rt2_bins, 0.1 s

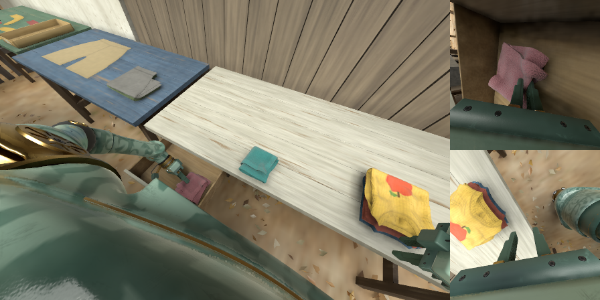R 355 -327 942, 14 1 -99, -95 27 -13, 32. L 268 358 665, -2 -66 -75, 1 75 -66, 8. Base. Head 32 56. Camera 122 37 1374, 47 30 -83, 53 -85 0

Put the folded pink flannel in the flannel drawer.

0 128 128 128 128 128 128 181 127 128 128 128 128 128 245 128 128 128 128 128
